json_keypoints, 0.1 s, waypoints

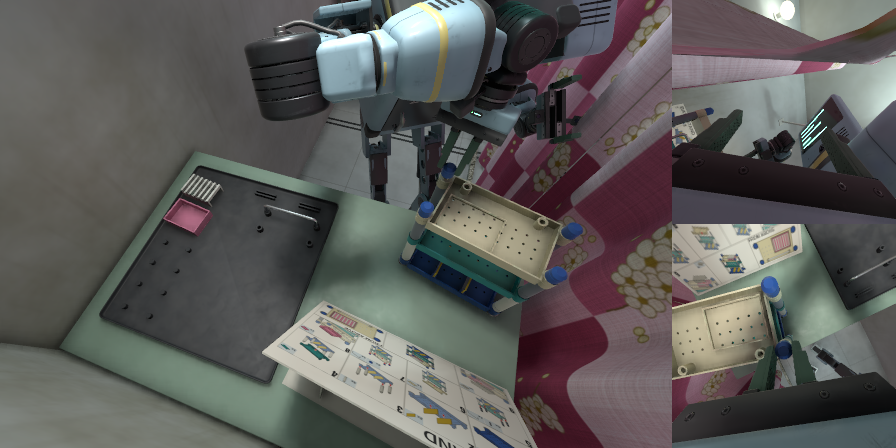R 372 -120 276, 24 -24 -94, -71 -70 0, 22. L 252 223 224, 55 -24 80, -81 9 58, 110. Base. Camera 682 -383 741, -45 6 -89, 20 98 -3
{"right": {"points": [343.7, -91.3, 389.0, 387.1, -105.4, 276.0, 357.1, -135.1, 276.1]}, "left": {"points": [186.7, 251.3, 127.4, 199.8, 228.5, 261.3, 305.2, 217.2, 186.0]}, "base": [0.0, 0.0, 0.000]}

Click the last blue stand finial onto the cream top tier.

{"right": {"points": [344.4, -90.4, 364.8, 379.5, -113.0, 251.8, 365.3, -127.1, 252.0]}, "left": {"points": [187.4, 250.6, 127.5, 200.4, 228.3, 261.5, 305.7, 216.4, 186.3]}}
